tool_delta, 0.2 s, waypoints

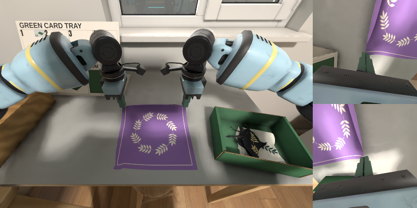R 111 324 319, 1 100 0, 0 0 100, 2. L -130 325 318, 0 100 0, 1 0 -100, 0. Base. Head 0 46. Camera 1153, 0 72 70, 100 0 0

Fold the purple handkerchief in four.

R500498493500500500499 L500502492500500500499 B500500500
